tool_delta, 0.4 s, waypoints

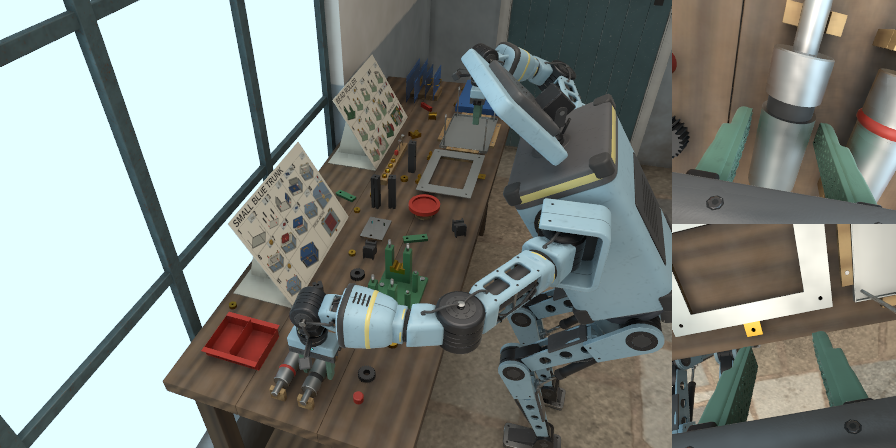R 414 879 1639, -1 100 0, 35 0 94, 46. L -116 1047 770, 0 100 -1, -93 1 37, 51. Base. Camera 1083, -4 62 78, 100 7 0

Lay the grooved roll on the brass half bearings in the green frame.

R500500500 L500500500500500500476 B500500500
